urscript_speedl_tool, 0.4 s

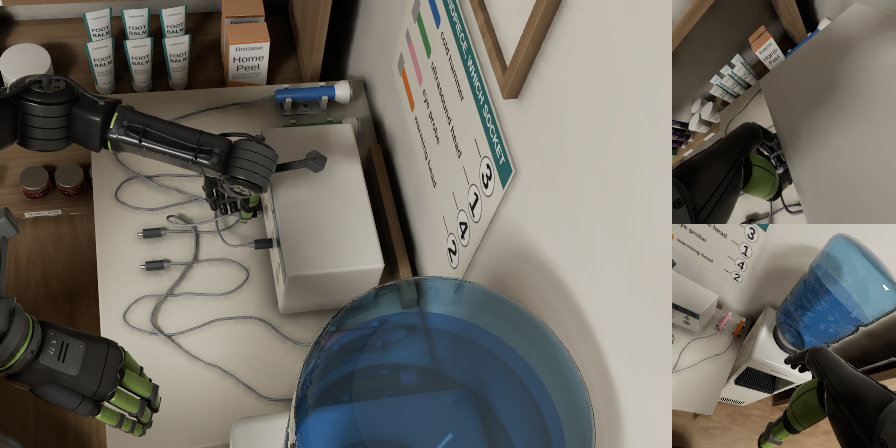R -142 932 358, 0 100 0, 100 0 -9, 96, tips 15 -12 123, 21 106 124, 4 106 125, -13 107 122, -28 104 102. L 3 1252 788, 4 98 -22, 28 -22 -94, 9, tips 15 -38 122, 22 -63 125, 5 -61 124, -12 -59 122, -28 -60 109. Base. Camera 1309, 10 84 53, 99 -12 0

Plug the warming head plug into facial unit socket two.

speedl(in_tool([0.000, -0.002, -0.001, 0.00, 0.00, 0.00]), a=5) # right
rq_move(0) # right
set_thumb([0.000, 0.000, 0.000]) # right
set_index([0.000, 0.000, 0.000]) # right
set_middle([0.000, 0.000, 0.000]) # right
set_ring([0.000, 0.000, 0.000]) # right
set_little([0.000, 0.000, 0.000]) # right
speedl(in_tool([0.028, 0.002, -0.001, 0.00, 0.00, 0.00]), a=5) # left
rq_move(255) # left
set_thumb([0.000, 0.000, 0.000]) # left
set_index([0.000, 0.000, 0.000]) # left
set_middle([0.000, 0.000, 0.000]) # left
set_ring([0.000, 0.000, 0.000]) # left
set_little([0.000, 0.000, 0.000]) # left
set_base([0.000, 0.000, 0.000])
